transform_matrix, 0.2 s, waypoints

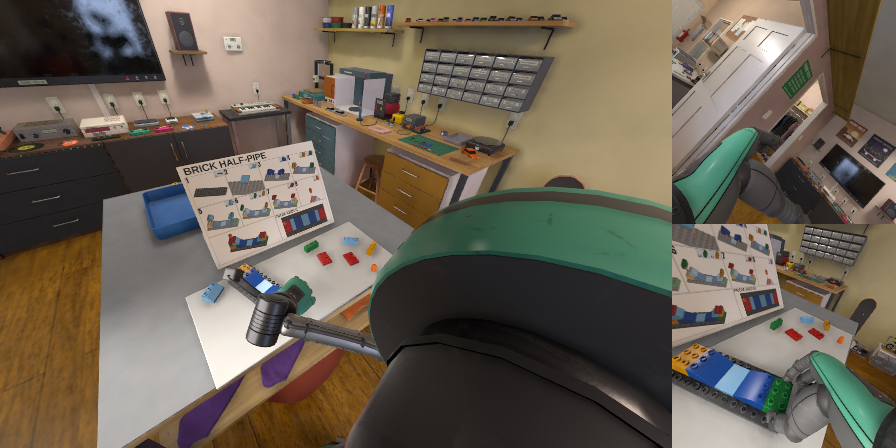R 376 -270 31, 40 0 -92, 8 -100 4, 26, tips 18 19 124, 16 75 125, 6 45 63, -10 43 56, -22 42 51. L 278 450 425, 84 -54 -2, -53 -82 -22, 96, tips 15 12 123, 21 -106 124, 4 -106 125, -13 -107 122, -28 -104 102. Base. Head -51 36. Camera 74 -66 554, 48 -63 -62, -78 -63 4
right matrix: 0.914 0.082 0.397 0.376 0.092 -0.996 -0.004 -0.270 0.395 0.040 -0.918 0.031; gripper: 0.026; thumb: 0.018 0.019 0.124; index: 0.016 0.075 0.125; middle: 0.006 0.045 0.063; ring: -0.010 0.043 0.056; little: -0.022 0.042 0.051
left matrix: -0.106 -0.530 0.841 0.278 -0.196 -0.818 -0.541 0.450 0.975 -0.223 -0.017 0.425; gripper: 0.096; thumb: 0.015 0.012 0.123; index: 0.021 -0.106 0.124; middle: 0.004 -0.106 0.125; ring: -0.013 -0.107 0.122; little: -0.028 -0.104 0.102
base: 0.000 0.000 0.000
head: -0.891 0.635

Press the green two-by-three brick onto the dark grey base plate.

right matrix: 0.926 0.066 0.372 0.376 0.084 -0.996 -0.033 -0.270 0.368 0.062 -0.928 0.013; gripper: 0.011; thumb: 0.018 0.054 0.113; index: 0.020 0.039 0.113; middle: 0.006 0.044 0.063; ring: -0.011 0.043 0.056; little: -0.021 0.041 0.051
left matrix: -0.104 -0.531 0.841 0.281 -0.198 -0.818 -0.541 0.449 0.975 -0.223 -0.020 0.426
